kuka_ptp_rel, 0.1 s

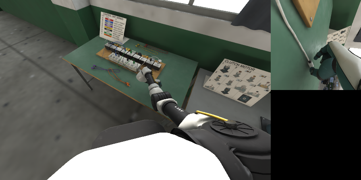R joints 37 3 45 129 98 -133, 457 -319 22, -63 -30 -71, 43 -90 0, 13, tips 15 29 124, 15 70 127, 7 43 74, -10 40 66, -21 40 59. Torso joints 408. Base. Head -12 57. Camera 64 -18 736, 52 -11 -85, -21 -98 0

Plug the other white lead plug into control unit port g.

PTP_REL {A1 0.48, A2 0.03, A3 -1.35, A4 0.08, A5 -0.58, A6 0.66}
